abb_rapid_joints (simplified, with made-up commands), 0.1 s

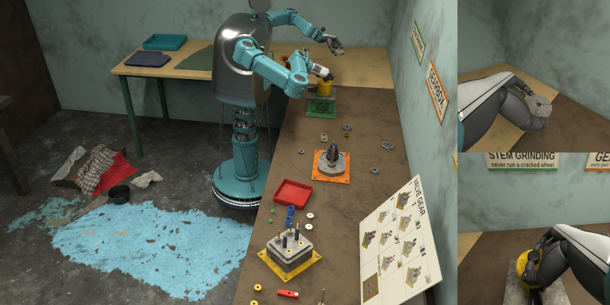R joints 77 28 -88 130 18 -90 139, 455 0 188, 29 59 -75, 90 -44 0, 14, tips 17 26 107, 17 66 108, 7 45 63. L joints 76 69 -76 137 25 -85 144, 508 285 234, 61 -35 -71, -50 -87 0, 35, tips 15 -12 124, 15 -79 125, 7 -45 63. Torso joints 307. Base. Camera 458 -1973 1086, -23 78 -58, 97 24 -5
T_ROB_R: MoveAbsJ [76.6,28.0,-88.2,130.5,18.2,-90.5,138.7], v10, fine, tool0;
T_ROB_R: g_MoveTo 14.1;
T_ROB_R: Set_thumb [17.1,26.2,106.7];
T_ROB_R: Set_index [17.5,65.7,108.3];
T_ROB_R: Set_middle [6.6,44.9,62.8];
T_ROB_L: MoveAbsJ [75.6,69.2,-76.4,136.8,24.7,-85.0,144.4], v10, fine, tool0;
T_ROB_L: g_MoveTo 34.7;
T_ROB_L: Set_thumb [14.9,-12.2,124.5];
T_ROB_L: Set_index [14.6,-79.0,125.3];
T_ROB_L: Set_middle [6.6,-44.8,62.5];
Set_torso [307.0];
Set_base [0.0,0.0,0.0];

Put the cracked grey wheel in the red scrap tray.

T_ROB_R: MoveAbsJ [78.0,29.7,-85.4,132.6,21.1,-92.9,138.8], v150, fine, tool0;
T_ROB_R: g_MoveTo 23.1;
T_ROB_R: Set_thumb [16.1,18.2,107.7];
T_ROB_R: Set_index [16.5,74.7,108.2];
T_ROB_R: Set_middle [6.6,43.9,66.8];
T_ROB_L: MoveAbsJ [78.0,64.5,-77.0,139.6,25.9,-86.0,142.5], v300, fine, tool0;
T_ROB_L: g_MoveTo 19.7;
T_ROB_L: Set_thumb [15.8,-31.3,121.6];
T_ROB_L: Set_index [17.3,-60.1,122.3];
T_ROB_L: Set_middle [6.6,-44.9,62.5];
